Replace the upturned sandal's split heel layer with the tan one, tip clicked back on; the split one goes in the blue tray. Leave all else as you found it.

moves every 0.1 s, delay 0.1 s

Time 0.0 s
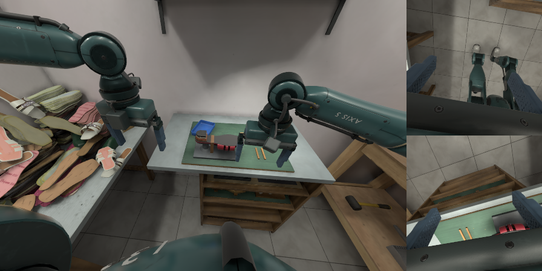C539 R542581317500600499402500518110e607541284 L459565318500600500598500481110e393498283

hold
B504501503
B514502509
B527504518
B540506526
B550508533
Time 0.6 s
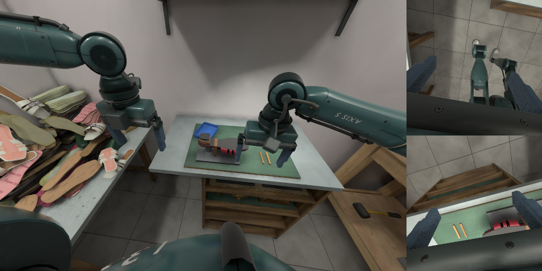C539 R542581317500600499402500518110e608542281 L459565318500600500598500481110e393498283

B557509538
B560510541
B561511541
B558510538
B551509534
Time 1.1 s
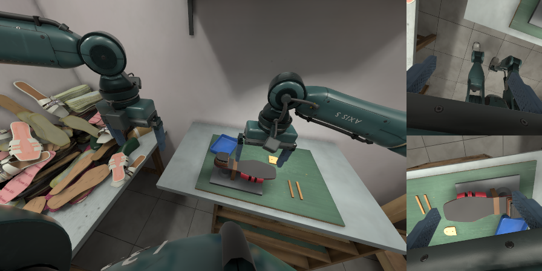C539 R542582317500600499402500518110e608541279 L459565318500600500598500481110e394498281

B542507529
B531505522
B518503512
hold
hold
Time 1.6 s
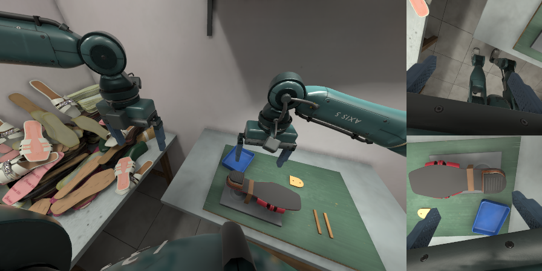C539 R542582317500600499402500518110e607541283 L459565317500600500598500481110e393498282

hold
hold
hold
hold
hold
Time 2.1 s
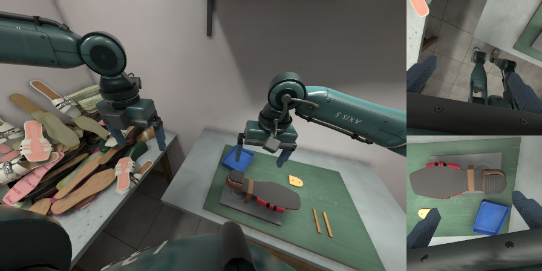C539 R542581317500600499402500518110e607541284 L459565318500600500598500481110e393498283

hold
L499500501
L497499501
L493498503501499499500
L488498504501498499500e491503491
L483498505502498499500e489503487
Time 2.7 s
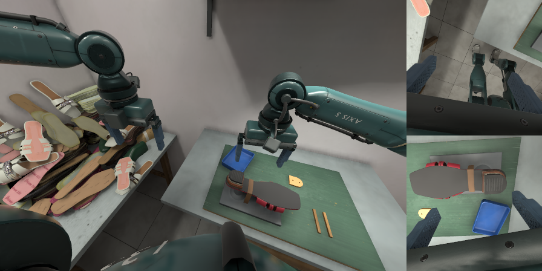C539 R542581317500600499402500518110e607542284 L457565318501600501598499482110e392499282

L480497506502498498500e487506485
L477497507502497498500e484509484
L474498506502497497500e483512482
L473500505502497497500e482516481
L472502504501498496500e481520480
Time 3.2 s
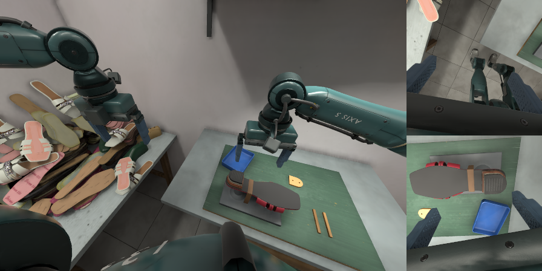C539 R542582317500600499402500518110e607542284 L446564321505600504599496486110e384503274

L473504503501499495500e480524480
L474507502501500494500e481528481
L478511501500502493500e483532484
L483515501500503492500e485536487
L490518500500505491500e487540490
